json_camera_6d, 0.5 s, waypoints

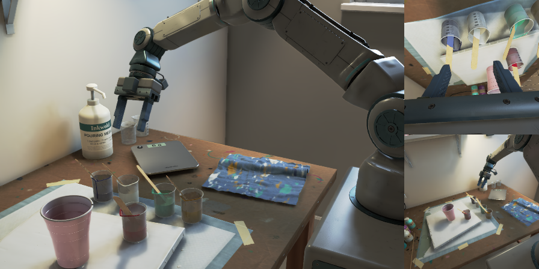R -185 -24 1096, -22 96 -18, 88 11 -47, 66. Camera 562, 0 -93 -36
{"arm": {"position": [-0.185, -0.024, 1.096], "rotation": [0.431, 0.262, 0.863, 0.876, 0.109, -0.470], "gripper": 0.066}}

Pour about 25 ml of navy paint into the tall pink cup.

{"arm": {"position": [-0.235, 0.039, 1.133], "rotation": [0.243, 0.294, 0.924, 0.953, 0.106, -0.284], "gripper": 0.066}}
